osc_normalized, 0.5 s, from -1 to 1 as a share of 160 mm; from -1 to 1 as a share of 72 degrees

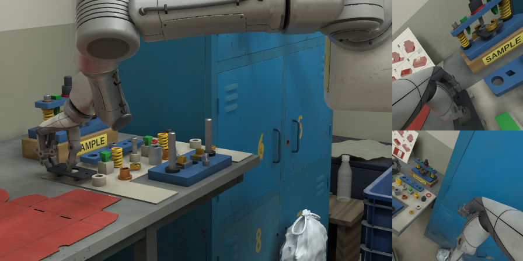R 288 -456 312, -11 12 -99, 94 -31 -14, 104, tips 9 -10 133, 25 112 135, 7 113 135, -11 113 131. L 719 2 23, 7 -2 -100, -96 26 -7, 31, tips 15 -26 134, 26 -73 135, 7 -73 135, -11 -44 66. Camera 89 1317 466, 22 -94 -25, -97 -23 -1

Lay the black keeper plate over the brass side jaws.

[0.000, 0.000, 0.000, 0.000, 0.000, 0.000, -1.00, 0.000, 0.000, 0.000, 0.000, 0.000, 0.000, 0.000, 0.000, 0.000, 0.000, 0.000, 0.000, 0.000, -0.001, 0.044, 0.000, 0.000, 0.000, 0.70, 0.001, -0.008, -0.001, 0.000, 0.000, 0.000, 0.000, 0.000, 0.000, 0.000, -0.007, -0.018]
